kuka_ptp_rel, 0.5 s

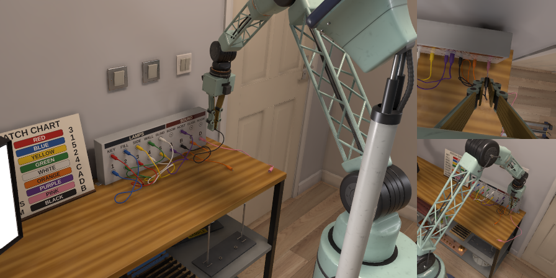R joints 14 36 96 3 42 -16, 836 -194 144, 11 1 -99, 0 -100 -1, 12. Torso joints 30. Camera -284 1011 849, 62 -66 -43, -71 -70 4

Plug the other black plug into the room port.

PTP_REL {A1 -0.40, A2 2.21, A3 -4.21, A4 -0.25, A5 2.15, A6 1.19}
GRIP(0.9)
